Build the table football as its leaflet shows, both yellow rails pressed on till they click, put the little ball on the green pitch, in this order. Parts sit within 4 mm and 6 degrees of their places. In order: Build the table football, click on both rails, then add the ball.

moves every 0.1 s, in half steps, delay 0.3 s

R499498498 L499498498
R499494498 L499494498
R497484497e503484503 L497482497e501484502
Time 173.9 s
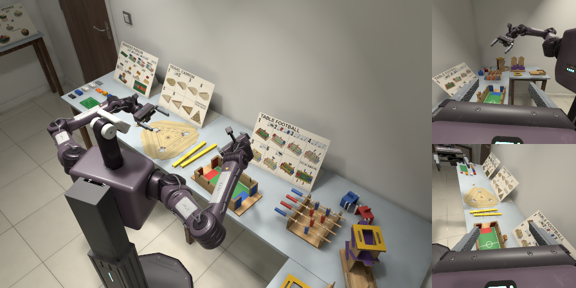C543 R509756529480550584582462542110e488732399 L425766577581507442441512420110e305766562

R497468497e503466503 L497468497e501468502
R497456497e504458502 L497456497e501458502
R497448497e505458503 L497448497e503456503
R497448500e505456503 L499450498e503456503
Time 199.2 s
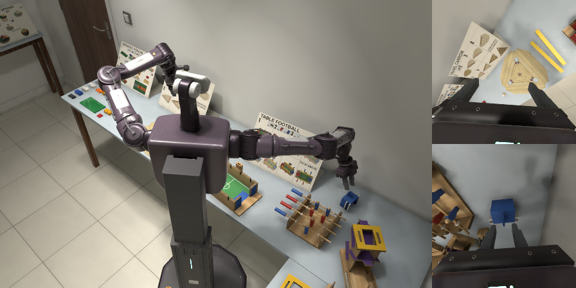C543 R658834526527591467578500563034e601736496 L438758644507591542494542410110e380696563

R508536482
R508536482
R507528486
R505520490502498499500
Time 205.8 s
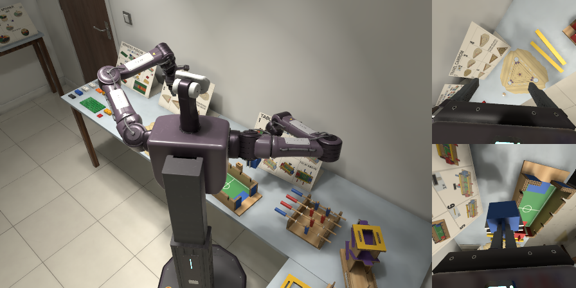C543 R541812566464591521449500414005e602730488 L438758644507591542494542410110e380697564

hold
hold
hold
hold
R502500499
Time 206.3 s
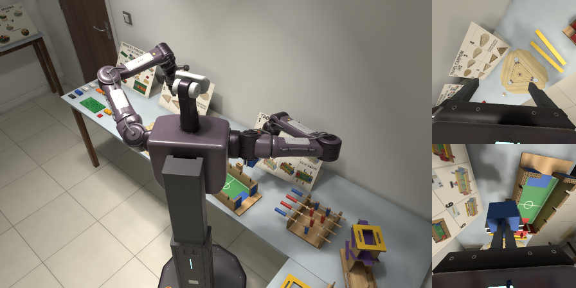C543 R539811567465591523445500416005e602731489 L438758644507591542494542410110e380697564

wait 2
R497498497
hold
B497502496
B487508486
R497498497500500500500 B474516473
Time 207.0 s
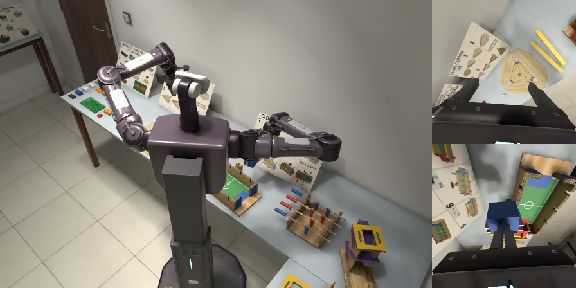C543 R539812567465591523445500416005e602731489 L438758644507591542494542410110e380697564

B463523461
B456527455
B455528453
B460525457
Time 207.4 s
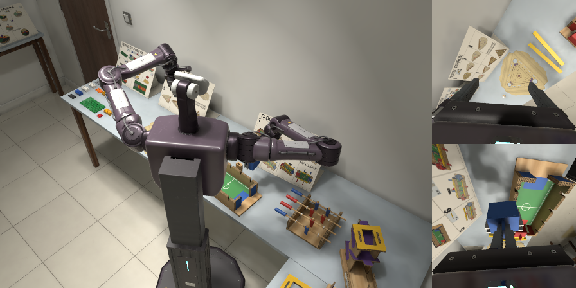C543 R539812560465591524442499419005e598731478 L442759642508591541490542410110e379696562

B468520466
R504504510 B481512480
B494504493
hold
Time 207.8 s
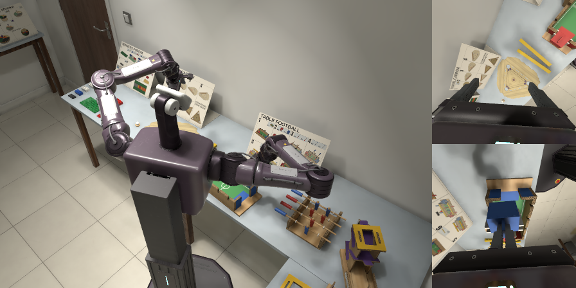C543 R533811527470591530430501429005e578731438 L449757622515590540476543413110e377697556

hold
hold
hold
hold
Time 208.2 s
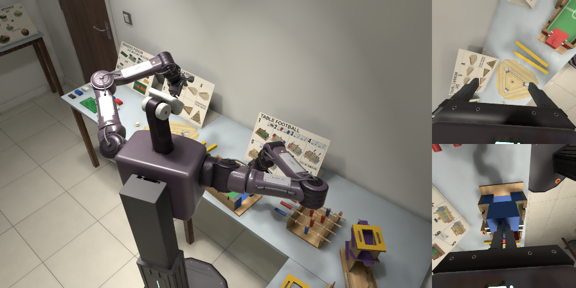C543 R532812524470591530428500430005e577731435 L450758622516591539474542413110e377697556

hold
hold
hold
hold
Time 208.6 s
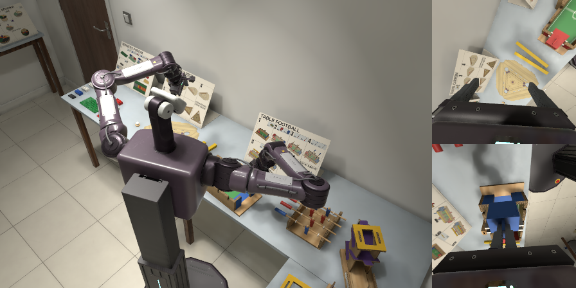C543 R532811524470591530429500430005e577731435 L451757621516590540474543413110e377696555

R497508497
R497520497
R496532498499500498500
R497540500
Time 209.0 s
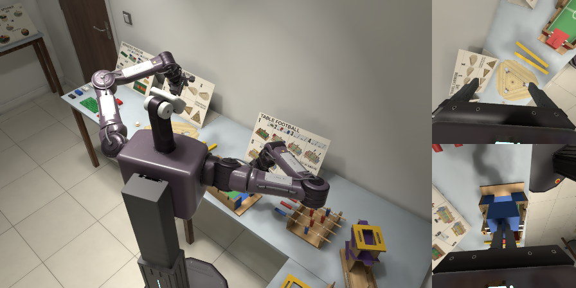C543 R532812524470591530429500430005e577731435 L451758622516591539474542413110e377697555

R498536501500502497500
R497522500
R499508498
R499500496500500500500
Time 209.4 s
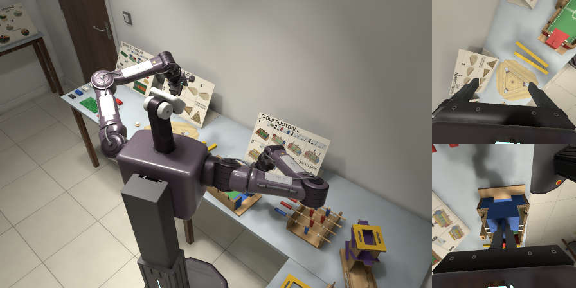C543 R532819524471591529429500430005e577733437 L451758621516590540474542413110e377696555

hold
R499498498
R497500500
R496506501501498502500
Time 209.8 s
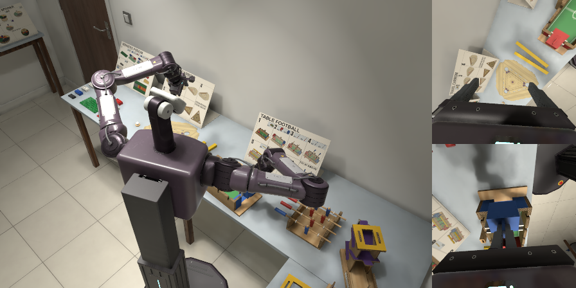C543 R532822524472591530428500431005e577734438 L451758621516591539474542413110e377696555

R494510502
R496510501
R497508500
R497508500
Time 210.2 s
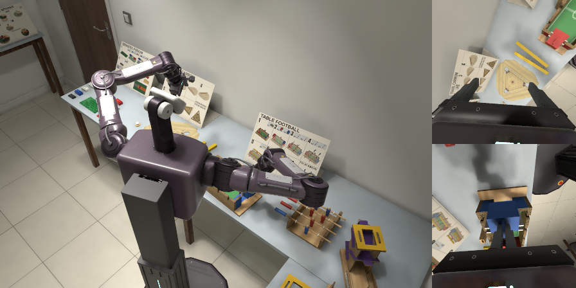C543 R532822525471591530429500430005e577734438 L451758621516591539474542413110e377697555

R499508498
R499508498
R499508498
hold
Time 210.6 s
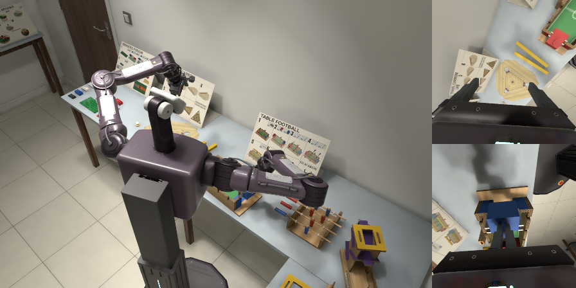C543 R532825525471591530429500430005e577735439 L451758621516591539474542413110e377697555

hold
hold
hold
R499518498
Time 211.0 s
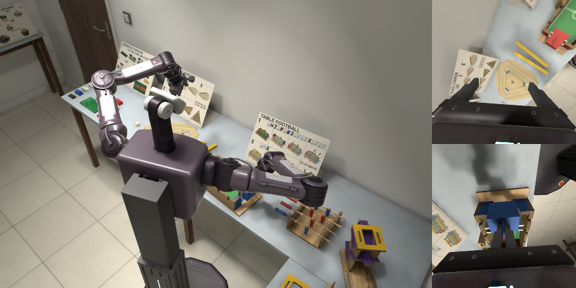C543 R532827525471591530429500430005e577736439 L451758621516591539474542413110e377697555

R499538498
R497544497
R496542498
R499534498
R499526498
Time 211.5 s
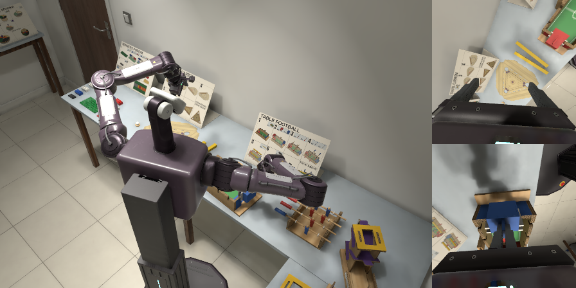C543 R532832525470591530429500430005e577737441 L451758621516591540474542413110e377697555

R499520498
R499518498
R499514498
R497510497
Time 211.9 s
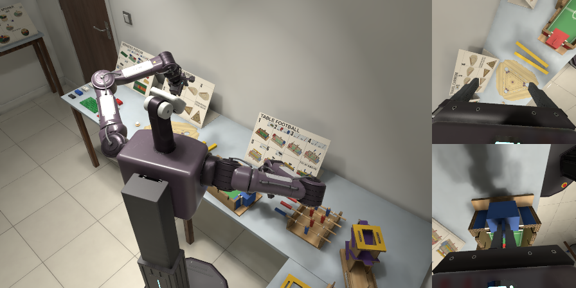C543 R532840525471591530429500430005e577741443 L451758621516591539474542413110e377697555

hold
R499500498
hold
R499500498500500500500
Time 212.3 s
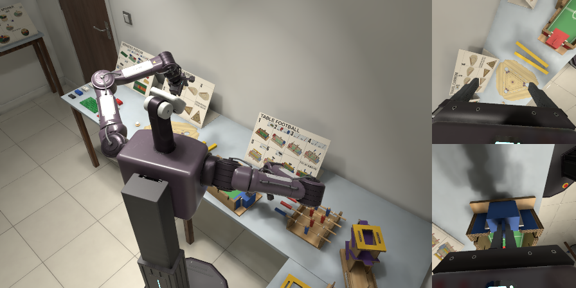C543 R532843525471591530429500430005e577742444 L451758621516591539474542413110e377696555

hold
R499500498500500500521
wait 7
R497498500
hold
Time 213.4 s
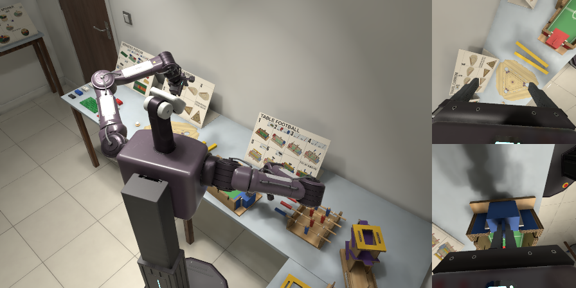C543 R532843525470591530429500430009e577742444 L451758621516591539474542413110e377697555

hold
hold
R503486495
R509470489
R523452477498500494500
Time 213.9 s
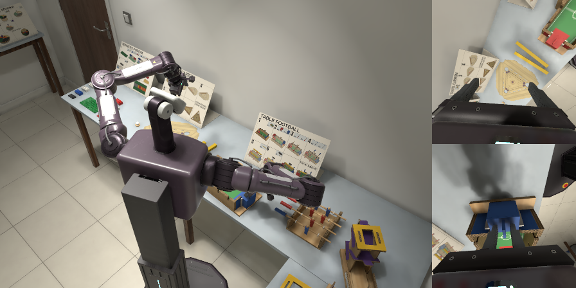C543 R532843525470591530429500430026e577742444 L451758621516591539474542413110e377696555

R536444468495500486504
R552460465493502477500
R565482465492502470500
R570498465492504467500
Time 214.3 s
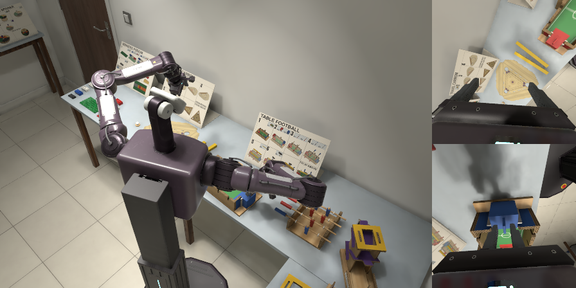C543 R534837523472591529429501430026e577738440 L451758621516591539474542413110e377696555

R575504464491504465500
R579506460492502467500
R587506456492500470500
R588506452488498474500
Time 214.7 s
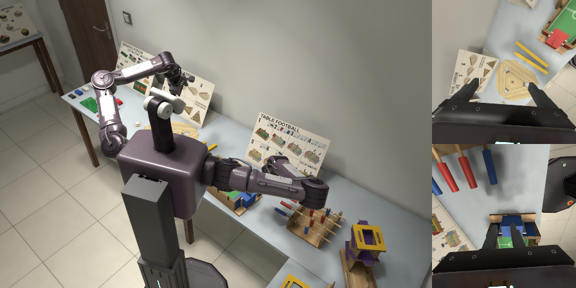C543 R548832515493597525428512431030e577732434 L451758621516591540474542413110e377697555

R590506451486498478500
R591506452484500479500
R591504452483502478500
R583504455485502476500
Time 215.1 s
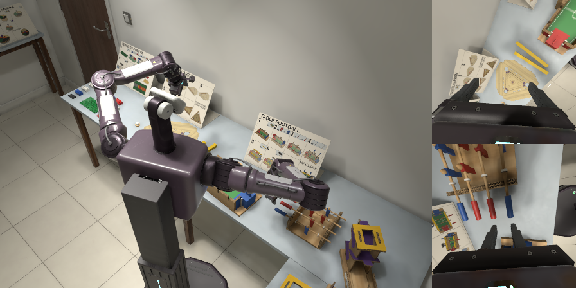C543 R567833506515597517433523430030e575729430 L451758621516591539474542413110e377697555

R571502460487502476500
R550500472491500484500
R530500482495500491500
R512498492
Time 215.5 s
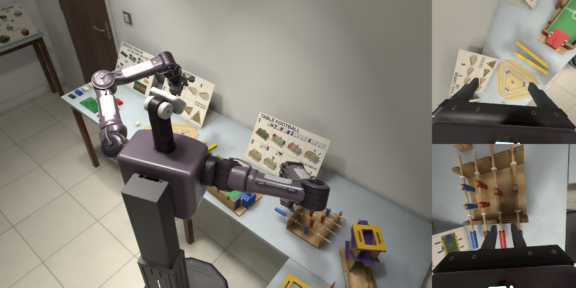C543 R588835495531595505436525427030e575727429 L451758621516591539474542413110e377697555

R502498496
R499498498502500499500
hold
hold
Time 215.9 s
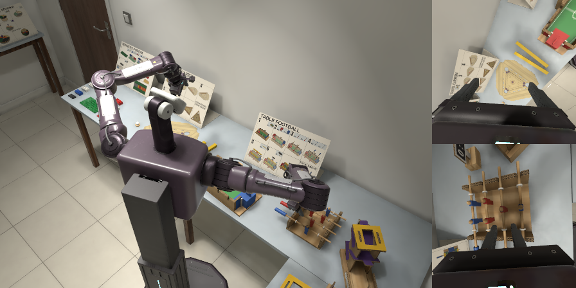C543 R596835491538592501438526426030e575727429 L451758621516591540474542413110e377697555

hold
hold
R497498500
R496498501
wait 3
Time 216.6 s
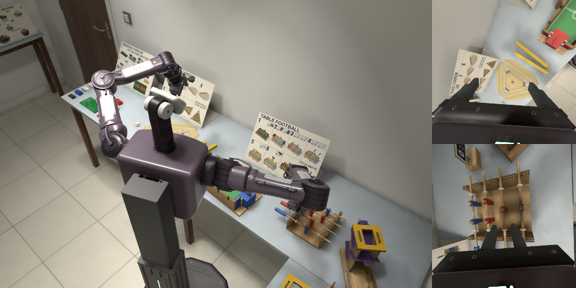C543 R596835491539592502438527426030e575727428 L451758621516591540474542413110e377697555

R503510497
R509524498
R514540501
R517548501
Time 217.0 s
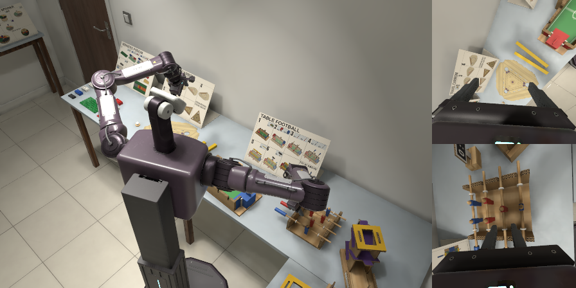C543 R596836491539592502438527426030e575727429 L451758621516591539474542413110e377697555

R517542498
R513532499
R507524499
R504514499
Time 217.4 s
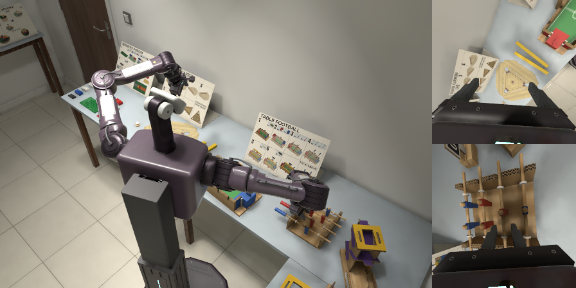C543 R599845491538592501438527426030e576731432 L451758621516591539474542413110e377697555

R502506499
hold
hold
R499498498500500500470
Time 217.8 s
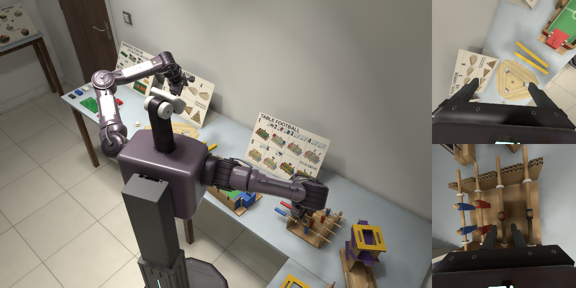C543 R602850492539592502438527426030e576734434 L451758621516591540474542413110e377697555

hold
hold
hold
hold
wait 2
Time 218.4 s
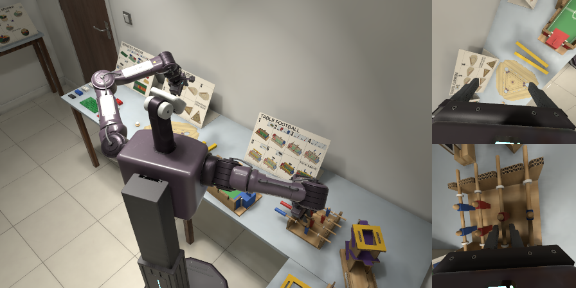C543 R602850491538592501438527426016e576734434 L451758621516591540474542413110e377697555

hold
R496484498
R497468500
R499458498
R496450501500498500500
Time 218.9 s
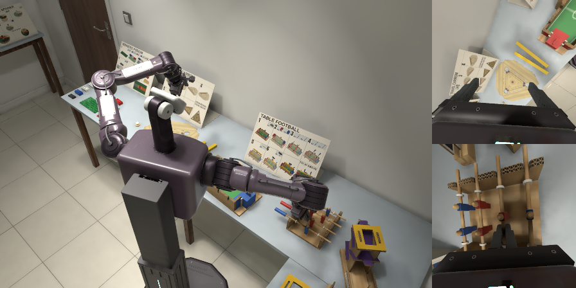C543 R602850491538592501438527426006e576734434 L451758621516591539474542413110e377697555

R485434507500490500500
R472422516500480500500
R448432532500474500500
R423454546499472498500
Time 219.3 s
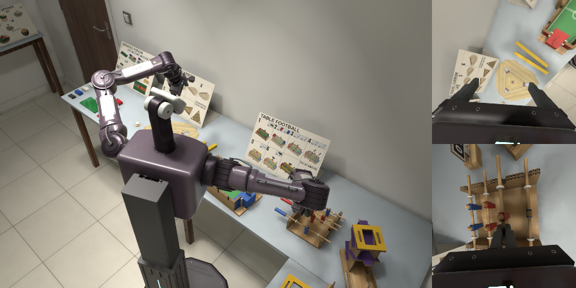C543 R601840492538592502439527425006e576730431 L451758621516591540474542413110e377697555

R411476556499470498500
R407492557500470500500
R407500557500470500500
R404500557500470500500e514544559
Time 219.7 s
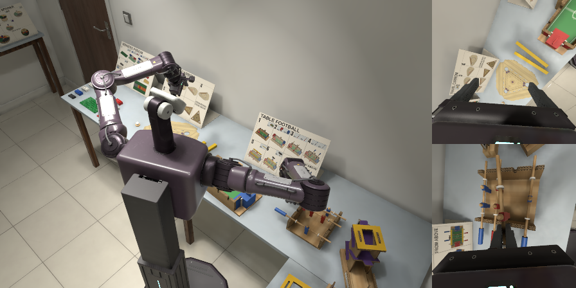C543 R588827500538592510456527414006e575726428 L451757621516591540474542413110e377697555

R403498556500472500500
R405496559502472499500
R403500556500470500500
R403500556500470500500
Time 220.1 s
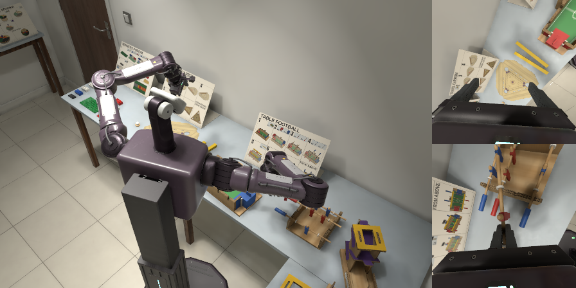C543 R568827514534592518477527407006e577735438 L451758621516591539474542413110e377696555

R404498557501472502500e487540591
R404498557501472502500e482522601
R403498556500470500500e478504609
R403498556500470500500e470490611
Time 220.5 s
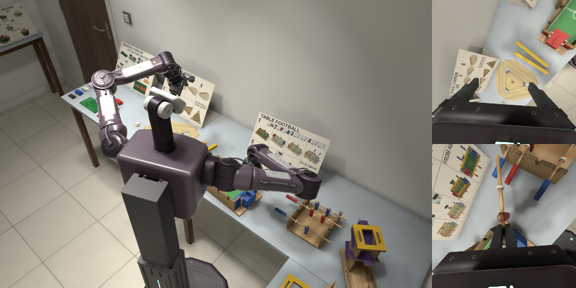C543 R546827527529592526498527404006e577745455 L451758621516591540474542413110e377696555

R404498554500470500500e463478609
R404498554500470500500e454470606
R404498554500472500500e449468600
R404498554501472502500e446478584
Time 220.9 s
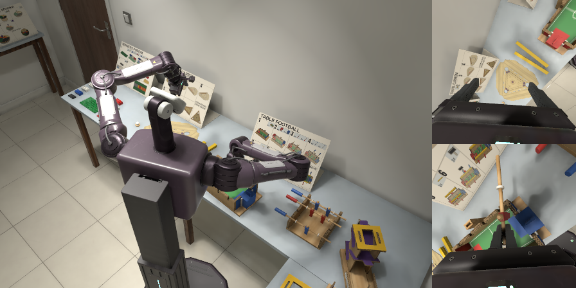C543 R525827540523592532520527406006e572747478 L451758621516591540474542413110e377696555

R406498553501470502500
R406498553500470500500
R406502553500470500500
R409510550501470502500
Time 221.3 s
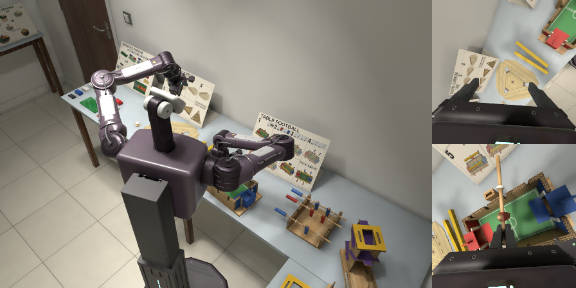C543 R504827553515592536541527413006e561741501 L450758622516591539474542413110e377696555

R426534540501472502500
R447554528501476502500
R472550514501484502500
R494536502501490502500
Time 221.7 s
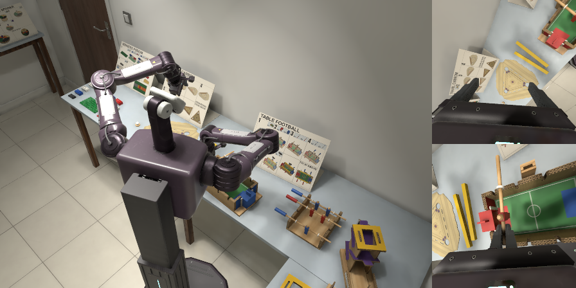C543 R484830565507592538560527424006e548743513 L450758622516591539474542413110e377696555

R502518496
hold
hold
R502498499
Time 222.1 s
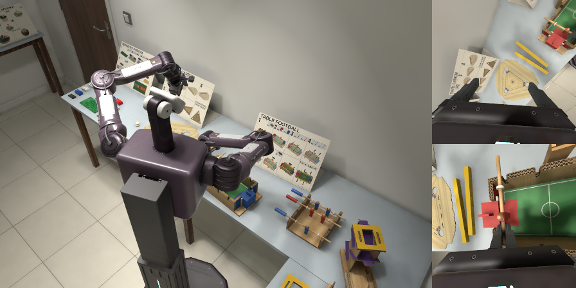C543 R479840568502592539568527432006e543748515 L450758622516591539474542413110e377696555

hold
hold
R503498497
R505498496
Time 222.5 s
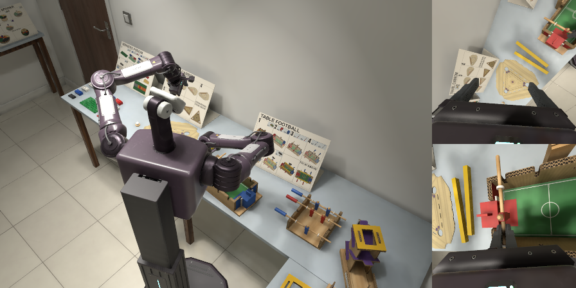C543 R479840568502592539568528432006e543749514 L450758622516591539474542413110e377696555

hold
hold
hold
R506510500
R508522503
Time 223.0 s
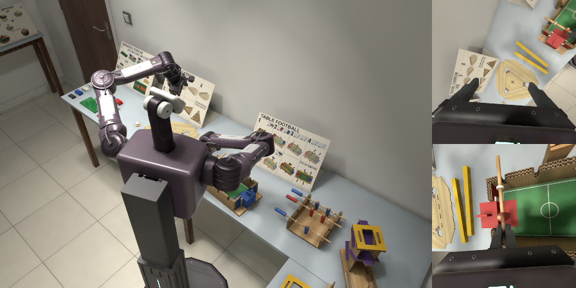C543 R479840568502592539568528432006e543749514 L450758621516591539474542413110e377696555

R506520500500500503500
R502512499
R500508497503500503500
R500506497
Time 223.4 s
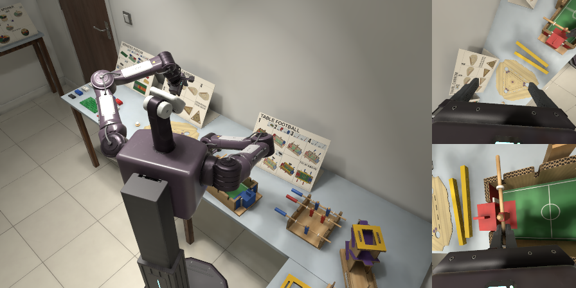C543 R480843568502592539567528432006e543749514 L450758622516591539474542413110e377696555

R500508497
R500510497
R500516497
R502522496500496500500
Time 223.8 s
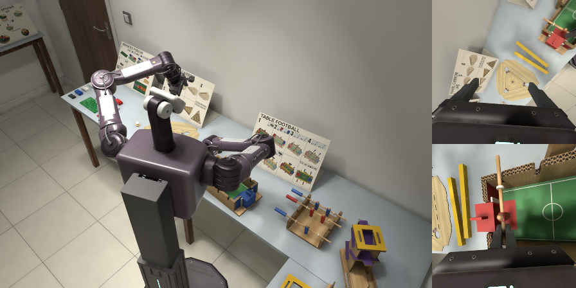C543 R480845568500592540567530432006e544751513 L450758621516591539474542413110e377696555

R502518496
R502512496
R502506496
hold
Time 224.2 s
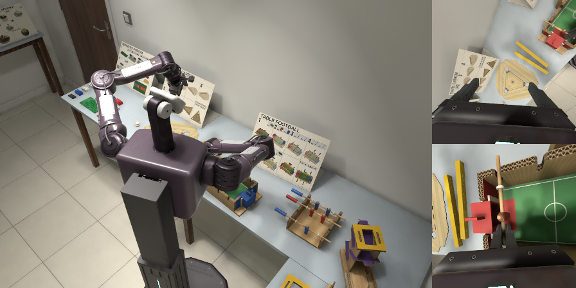C543 R480849569499592540568530433006e544752513 L450758622516591539474542413110e377696555

hold
R502500496500498500514
hold
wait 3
R502498499500500500500
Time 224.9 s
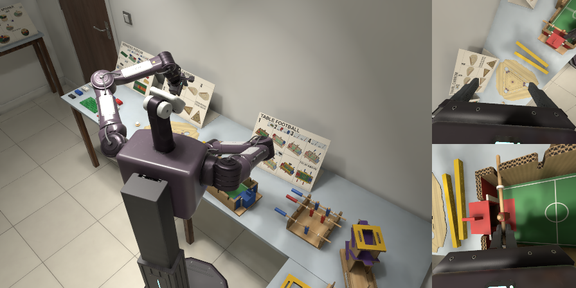C543 R480850568499591540568530433006e543753512 L450758622516591539474542413110e377696555

hold
hold
R501482492
R501462483
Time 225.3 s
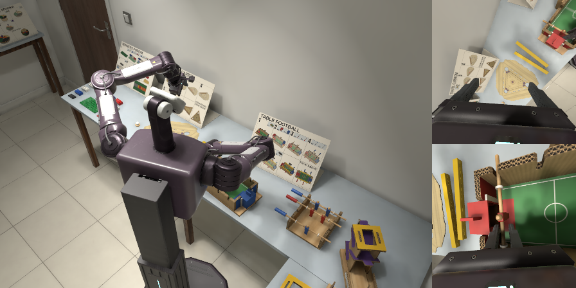C543 R480851568500592540568530433020e543753512 L450758621516591539474542413110e377696555

R508440469500506500500
R520428456500512500510
R550442451500520503500
R579468447498526504500
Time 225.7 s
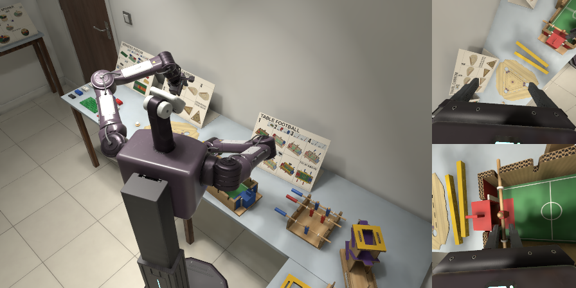C543 R480845566500592540568530433020e545752512 L450758622516591539474542413110e377696555

R593486448497528505500
R599492449497530505500e569482430
R599496449498530507500e564478421
R596494451498528507500
